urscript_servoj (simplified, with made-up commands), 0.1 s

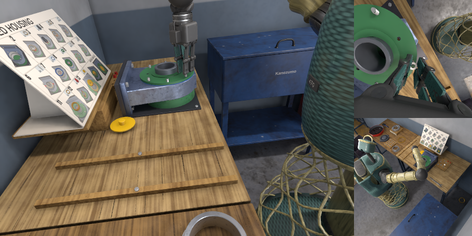R joints 135 47 54 129 -67 -72 18, 556 -163 996, 1 1 -100, -78 63 0, 15. Torso joints 564. Base. Camera 481 559 1266, 14 -82 -55, -99 -11 -9
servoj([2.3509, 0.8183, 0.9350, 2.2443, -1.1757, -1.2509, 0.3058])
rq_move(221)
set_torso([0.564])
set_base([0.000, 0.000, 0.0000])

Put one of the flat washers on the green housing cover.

servoj([2.3433, 0.8169, 0.9252, 2.2472, -1.1896, -1.2394, 0.3090])
rq_move(229)
set_base([0.000, 0.000, 0.0001])
